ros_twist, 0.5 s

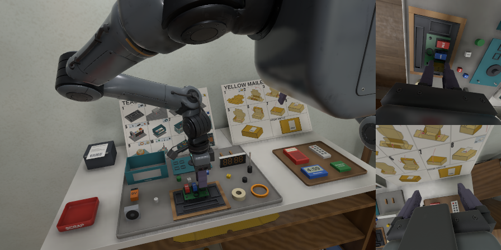R 537 -260 214, 42 0 -91, 0 -100 0, 94. L 301 215 73, 0 0 -100, 100 -1 0, 25. Base. Camera -278 320 557, 90 -12 -42, -18 -98 -10

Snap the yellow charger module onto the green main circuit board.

right_twist: {linear: {x: 0.000, y: 0.000, z: 0.000}, angular: {x: 0.00, y: 0.00, z: 0.00}}
right_gripper: {position: 0.094}
left_twist: {linear: {x: 0.003, y: -0.002, z: -0.016}, angular: {x: 0.15, y: 0.06, z: 0.02}}
left_gripper: {position: 0.000}
cmd_vel: {linear: {x: 0.000, y: 0.000}, angular: {z: 0.000}}
